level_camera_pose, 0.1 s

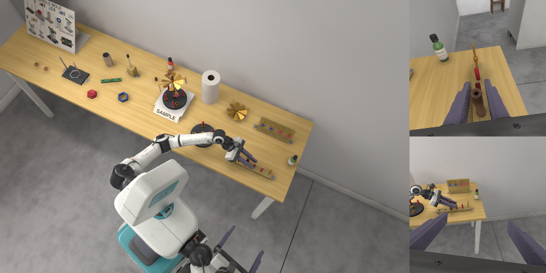R 181 1238 121, 51 53 68, 76 9 -64, 128. L 290 1575 551, 73 58 -35, -43 0 -90, 30. Base. Camera 1642, 2 91 41, 100 -2 0
R545810280551553568576509436128 L572894388573558465457500410030 B500500500

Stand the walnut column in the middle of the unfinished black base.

L575897386573558465457500410030
